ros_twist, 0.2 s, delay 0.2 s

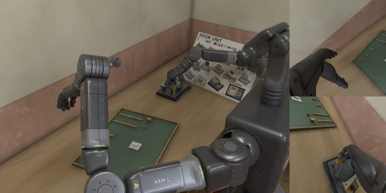R 548 -324 65, -1 0 -100, 73 68 -1, 8, tips 17 31 106, 18 63 107, 6 43 64, -9 41 57, -21 41 52. L 480 332 326, 0 0 -100, -100 0 0, 96, tips 15 12 123, 21 -106 124, 4 -106 125, -13 -107 122, -28 -104 102. Base. Camera -126 750 845, 53 -65 -55, -78 -63 -1

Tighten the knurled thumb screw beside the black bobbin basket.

right_twist: {linear: {x: -0.001, y: 0.000, z: -0.002}, angular: {x: -0.01, y: 0.01, z: -1.52}}
right_gripper: {position: 0.000}
right_thumb: {thumb_x: 0.000, thumb_y: 0.000, thumb_z: 0.000}
right_index: {index_x: 0.000, index_y: 0.000, index_z: 0.000}
right_middle: {middle_x: 0.000, middle_y: 0.004, middle_z: -0.005}
right_ring: {ring_x: -0.001, ring_y: 0.005, ring_z: -0.005}
right_little: {little_x: 0.000, little_y: 0.000, little_z: 0.000}
left_twist: {linear: {x: 0.000, y: 0.000, z: 0.000}, angular: {x: 0.00, y: 0.00, z: 0.00}}
left_gripper: {position: 0.096}
left_thumb: {thumb_x: 0.000, thumb_y: 0.000, thumb_z: 0.000}
left_index: {index_x: 0.000, index_y: 0.000, index_z: 0.000}
left_middle: {middle_x: 0.000, middle_y: 0.000, middle_z: 0.000}
left_ring: {ring_x: 0.000, ring_y: 0.000, ring_z: 0.000}
left_little: {little_x: 0.000, little_y: 0.000, little_z: 0.000}
cmd_vel: {linear: {x: 0.000, y: 0.000}, angular: {z: 0.00}}
